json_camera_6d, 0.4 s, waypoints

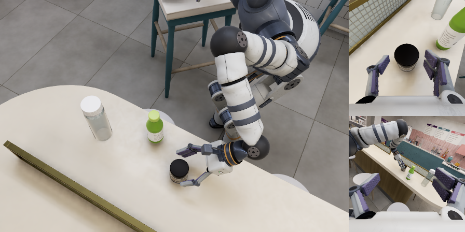R 24 -406 966, 5 90 -44, -92 -13 -37, 120. L 30 157 866, -78 33 53, -3 -86 50, 84. Camera 892, 2 -50 -87
{"right": {"position": [0.024, -0.406, 0.966], "rotation": [0.389, -0.422, -0.819, -0.920, -0.127, -0.372], "gripper": 0.120}, "left": {"position": [0.030, 0.157, 0.866], "rotation": [-0.622, -0.376, -0.687, -0.032, -0.865, 0.501], "gripper": 0.084}}

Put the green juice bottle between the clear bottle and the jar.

{"right": {"position": [0.024, -0.407, 0.966], "rotation": [0.389, -0.422, -0.819, -0.920, -0.128, -0.372], "gripper": 0.120}, "left": {"position": [0.049, 0.093, 0.838], "rotation": [-0.581, -0.462, -0.670, 0.108, -0.860, 0.499], "gripper": 0.084}}
